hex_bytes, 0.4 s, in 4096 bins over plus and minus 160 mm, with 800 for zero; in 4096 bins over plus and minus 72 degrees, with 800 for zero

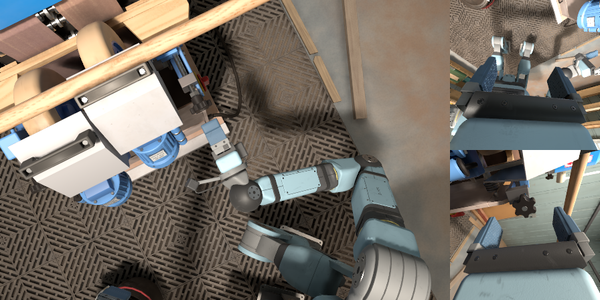R -28 850 96, -46 0 89, 0 -100 0, 94. L -194 628 -257, 0 100 0, 31 0 95, 94. Camera 889, 0 100 6, 100 0 0

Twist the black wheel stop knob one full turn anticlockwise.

8087FD8547FA80180F51B800800800800800800000
